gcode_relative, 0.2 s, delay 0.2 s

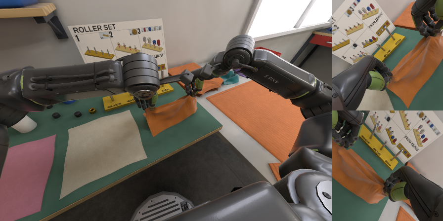R 441 -247 83, 1 0 -100, 92 39 1, 0, tips 17 45 122, 19 60 126, 3 56 125, -12 52 122, -28 54 109. L 412 -65 84, 2 -1 -100, -100 9 -2, 0, tips 15 -45 122, 22 -56 125, 4 -55 124, -13 -51 122, -28 -52 109. Base. Head -17 46. Camera 98 -25 390, 66 -21 -72, -30 -96 0

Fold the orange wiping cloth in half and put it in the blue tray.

T1 G91 G1 X0.5 Y-0.1 Z20.3
T2 G91 G1 X0.0 Y1.1 Z20.1
